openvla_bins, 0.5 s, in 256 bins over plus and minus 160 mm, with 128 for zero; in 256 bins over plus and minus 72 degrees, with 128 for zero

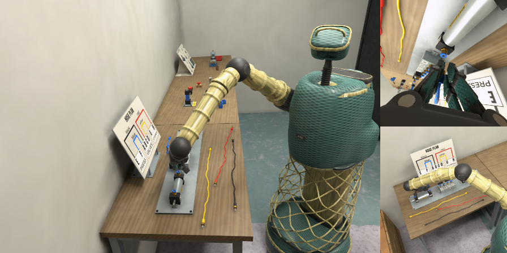R -66 179 1336, -12 40 91, -97 15 -19, 11. Base. Camera 1793, -8 -88 -46

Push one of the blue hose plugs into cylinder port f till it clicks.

137 130 129 132 127 128 1 128 128 128
